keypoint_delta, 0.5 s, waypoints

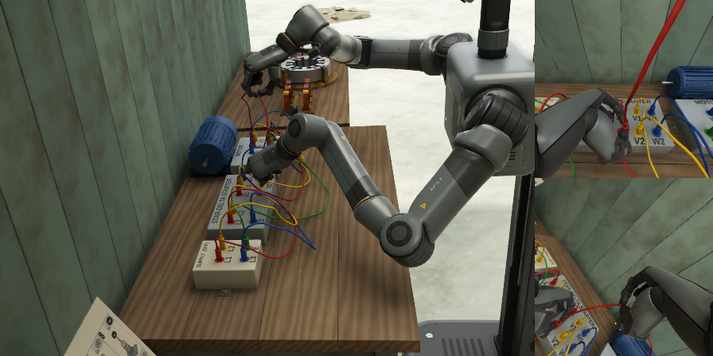R -79 511 1412, -26 96 6, -94 -24 -24, 0, tips 18 37 108, 24 52 110, 6 45 63, -14 43 56. L -75 707 1353, -3 82 57, 97 -10 20, 1, tips 17 -34 108, 25 -56 110, 6 -46 62, -14 -44 56. Base. Camera 814, -5 47 88, 100 10 0

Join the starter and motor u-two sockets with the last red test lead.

R489521499500499500500499500t501510495i499490494m500500500r500500500 L483515496487505493496503493t503488494i499513491m500500500r500500500 B500500500
